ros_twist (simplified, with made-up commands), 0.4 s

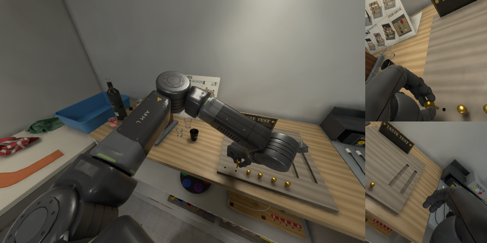R 400 -302 233, 9 2 -100, 96 26 9, 72, tips 15 3 125, 24 90 126, 6 90 125, -10 40 66, -21 39 59. L 451 59 82, 1 0 -100, -70 -71 0, 6, tips 16 -36 124, 24 -56 126, 5 -57 125, -10 -40 61, -21 -40 54. Base. Head 37 34. Camera 85 51 512, 63 50 -59, 60 -80 -3

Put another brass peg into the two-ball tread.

right_twist: {linear: {x: 0.000, y: 0.000, z: 0.000}, angular: {x: 0.00, y: 0.00, z: 0.00}}
right_gripper: {position: 0.072}
right_thumb: {thumb_x: 0.000, thumb_y: 0.000, thumb_z: 0.000}
right_index: {index_x: 0.000, index_y: 0.000, index_z: 0.000}
right_middle: {middle_x: 0.000, middle_y: 0.000, middle_z: 0.000}
right_ring: {ring_x: 0.000, ring_y: 0.000, ring_z: 0.000}
right_little: {little_x: 0.000, little_y: 0.000, little_z: 0.000}
left_twist: {linear: {x: -0.008, y: 0.182, z: 0.076}, angular: {x: -0.01, y: 0.01, z: 0.30}}
left_gripper: {position: 0.000}
left_thumb: {thumb_x: 0.000, thumb_y: 0.000, thumb_z: 0.000}
left_index: {index_x: 0.000, index_y: 0.000, index_z: 0.000}
left_middle: {middle_x: 0.000, middle_y: 0.000, middle_z: 0.000}
left_ring: {ring_x: 0.000, ring_y: -0.002, ring_z: -0.003}
left_little: {little_x: -0.001, little_y: -0.002, little_z: -0.003}
cmd_vel: {linear: {x: 0.000, y: 0.000}, angular: {z: 0.000}}
head: {pan: 0.00, tilt: 0.00}
